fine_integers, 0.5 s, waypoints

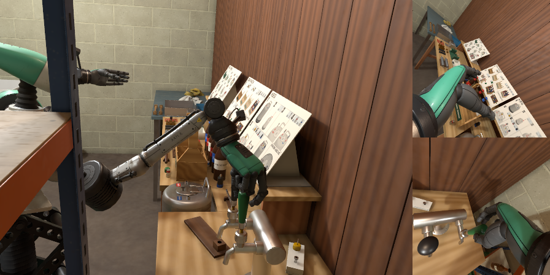R 364 -734 1119, 0 2 -100, 25 -97 -2, 29, tips 15 24 124, 24 69 126, 7 69 125, -10 40 65, -22 39 59. L 474 146 1278, 72 -69 -8, -69 -72 2, 96, tips 15 12 123, 21 -106 124, 4 -106 125, -13 -107 122, -28 -104 102. Base. Camera -179 -1202 1494, 62 72 -31, 77 -64 6
36370,-73397,111877,-30963,-3876,8,2949,1483,2447,12424,2378,6889,12562,651,6903,12530,-984,4018,6528,-2166,3946,5865,47369,14597,127808,18492,-7264,16967,9600,1504,1197,12309,2111,-10566,12424,397,-10620,12530,-1256,-10689,12155,-2814,-10437,10222,0,0,0

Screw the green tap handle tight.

36369,-73461,111706,-25829,-17631,34,2388,1483,2797,12424,2377,6438,12563,652,6540,12530,-1002,4038,6596,-2157,3949,5952,47442,14656,127727,18500,-7253,16956,9600,1502,1195,12310,2112,-10563,12425,397,-10616,12531,-1257,-10692,12153,-2815,-10435,10223,12,-5,-3
